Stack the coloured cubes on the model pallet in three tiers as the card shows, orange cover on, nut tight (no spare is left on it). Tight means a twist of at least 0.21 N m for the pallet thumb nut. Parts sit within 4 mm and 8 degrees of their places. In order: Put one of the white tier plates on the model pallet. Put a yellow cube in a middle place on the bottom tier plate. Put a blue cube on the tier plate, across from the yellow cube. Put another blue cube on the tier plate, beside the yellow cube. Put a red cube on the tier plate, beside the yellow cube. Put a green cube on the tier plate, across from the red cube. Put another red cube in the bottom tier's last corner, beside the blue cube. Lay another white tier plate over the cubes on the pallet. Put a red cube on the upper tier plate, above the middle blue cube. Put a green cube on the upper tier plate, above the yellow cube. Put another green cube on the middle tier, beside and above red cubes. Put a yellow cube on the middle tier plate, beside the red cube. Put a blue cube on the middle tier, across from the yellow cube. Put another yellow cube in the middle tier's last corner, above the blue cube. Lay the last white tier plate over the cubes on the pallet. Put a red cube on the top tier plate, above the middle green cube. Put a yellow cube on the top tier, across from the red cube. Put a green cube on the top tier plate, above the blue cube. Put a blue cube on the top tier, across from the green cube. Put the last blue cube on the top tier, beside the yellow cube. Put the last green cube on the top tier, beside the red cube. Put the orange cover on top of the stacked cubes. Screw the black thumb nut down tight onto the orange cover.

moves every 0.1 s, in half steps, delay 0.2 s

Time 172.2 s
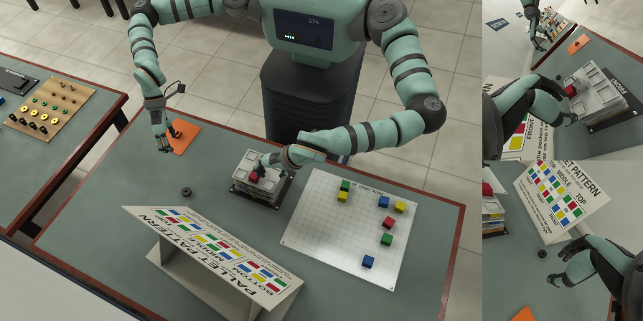C555 R422712417515599498488500401038t512513605i518564605m503564605e402667514 L500715385498600503597502475038t513485604i518435605m503435605e592673396

L599534496500506498500
L597536496498506498500e568500527
L595538496498506498500
L595540496500506498500
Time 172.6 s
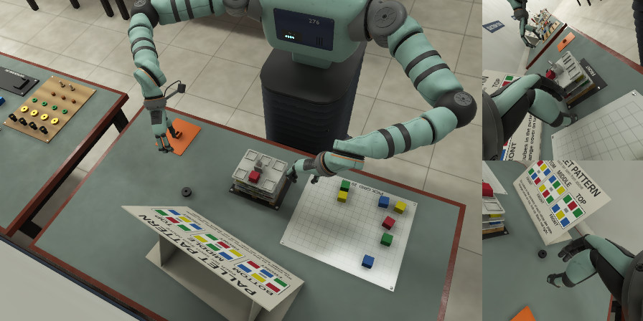C555 R422712417515599498488500401038t512513605i518564605m503564605e402667514 L522722383499600501596501472038t513486604i518435605m503435605e611675402

L583542496500506498500
L567542497498504498500
L544536498
L524528500500502500500
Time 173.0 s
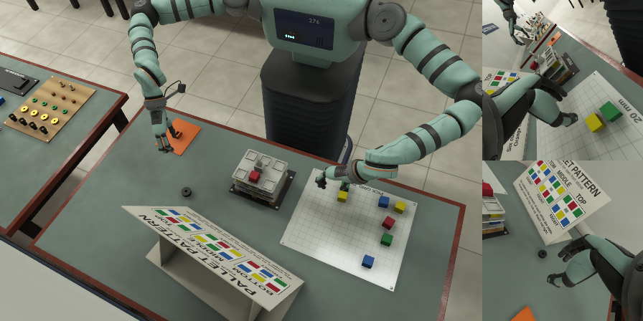C555 R422712417515599498488500401038t512513605i518564605m503564605e402667514 L542732382500600500594500467038t513486604i518436605m503435605e625675409

L510514501
L502502502
hold
hold
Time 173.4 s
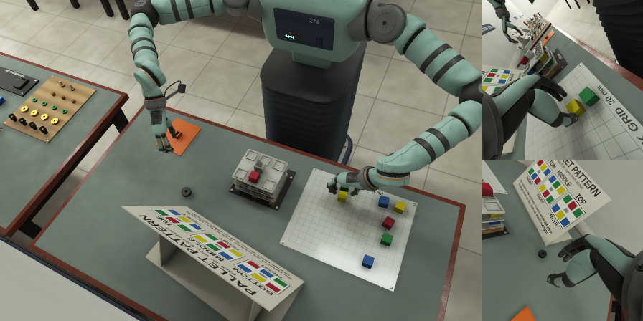C555 R422712417515599498488500401038t512513605i518564605m503564605e402667514 L548738381499600500594500466038t513486604i518436605m503435605e628677411

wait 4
L500498504
hold
L500496502
hold
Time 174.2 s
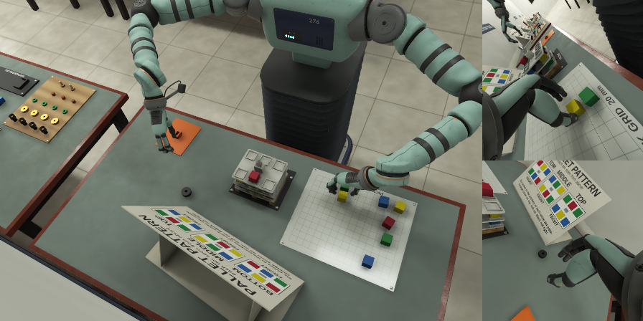C555 R422712417514599498488500401038t512513605i518564605m503564605e402667514 L548738382500600500594500466038t513486604i518436605m503435605e628677411

L500504502t500495500i500506500m500505500
L500516502500498498500t500490500i500511500m500511500
L500520500t500490499i500507499m500503500
L500518500t499500500i500502500m500501500
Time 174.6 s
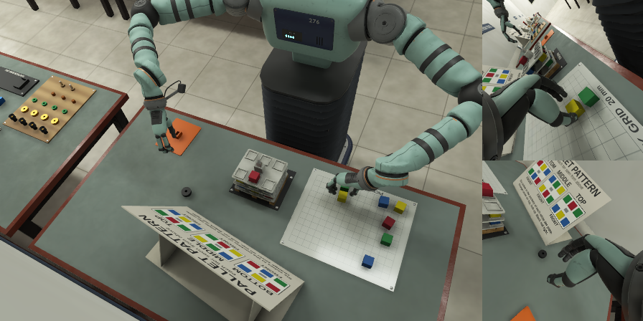C555 R422712417514599498488500401038t512513605i518564605m503564605e402667514 L548740382500600500594500466033t513484604i518438605m503438605e628678411

L500514502t500501500i500501500m500503500
L502508502t501487497i500511498m500506499
Lt503470488i499521492m501511496
L500496502t505460479i499527487m501514494
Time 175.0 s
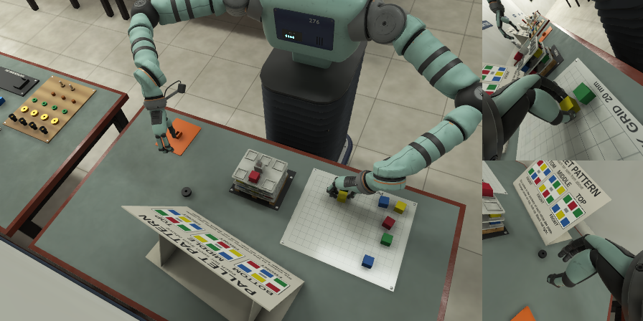C555 R422712417515599498488500401038t512513605i518564605m503564605e402667514 L548744382501600500594499466024t513480604i518443605m503443605e627680411

L500494502t505463481i499525488m501513494
L502492502t504465483m500513495
L502484502t504468485i499522490m500512495
L500468502t503472488i499520492m500510496
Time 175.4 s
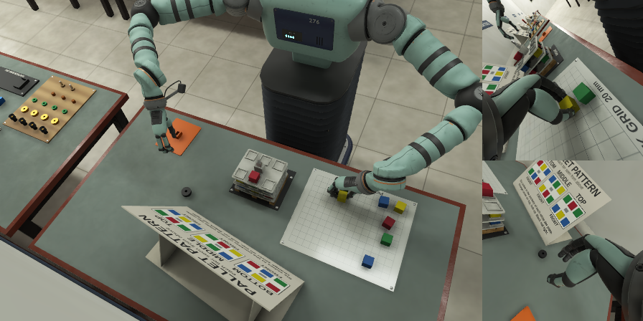C555 R422712417515599498488500401038t512513605i518564605m503564605e402667514 L548744382501600500594499467019t513476604i518446605m504444605e627681411

L489454505t503476491i498516494m500508497
L475448514500502500500t503480493i495512496m500507498
L453446523500504500500t503483495i497511497
L431448531500506500500t502485496i498510497m500506498
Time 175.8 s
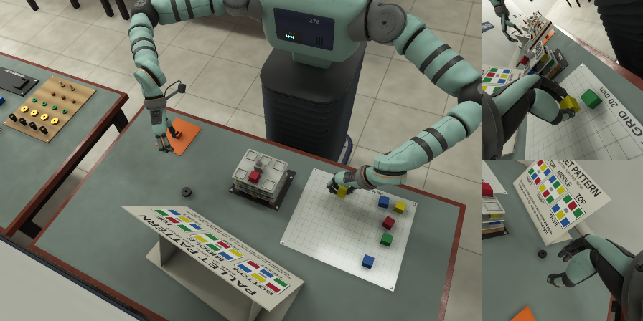C555 R422712417514599498488500401038t512513605i518564605m503564605e402667514 L546736382501600500594499466019t512477604i519446605m504444605e627677411

L418452536500508500500t501487496m500505498
L412458539500508502500i500510497e439494468
L411462541500506502500t501485496i500511497
L411464541500506502500t501482494i500513496m500506498
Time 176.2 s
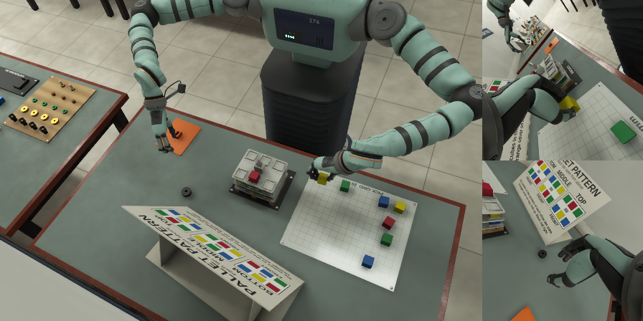C555 R422712417514599498488500401038t512513605i518564605m503564605e402667514 L530726389501600500592499462020t513478604i517445605m503445605e619675405

L409470541500506502500t502479493i499514495
L409476543500506502500
L413486543500506500500
L422498538500506500500i500514495m501506498
